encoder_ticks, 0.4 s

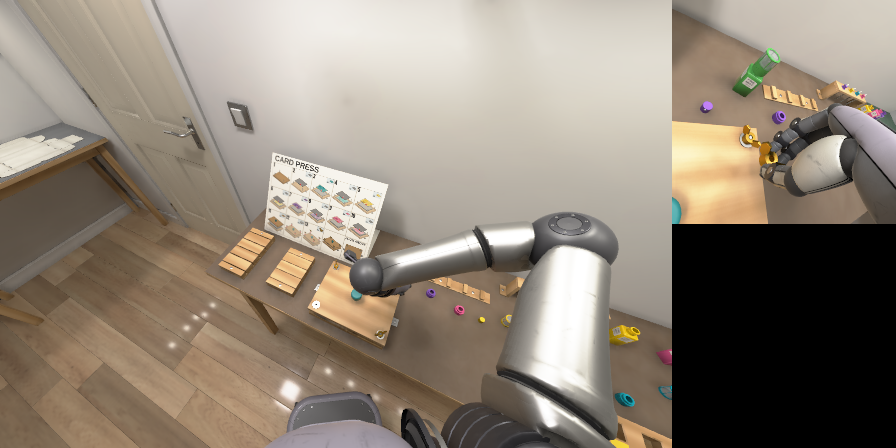R joints 107 44 51 131 67 96 -17, 378 -173 923, 4 2 -100, 27 -96 -1, 5, tips 12 28 104, 20 49 105, 5 44 105, -8 36 47. Torso joints 822. Base. Head -5 49. Camera 129 -9 1492, 66 -6 -75, -9 -100 0
3269,2551,2627,3542,2814,3139,1855,5,12,28,104,20,49,105,5,44,105,-8,36,47,822,0,0,2048,1991,2602

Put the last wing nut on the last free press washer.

3196,2257,2739,3450,2833,3137,1829,0,15,41,100,18,39,101,5,40,103,-8,36,47,820,0,0,2048,1991,2602
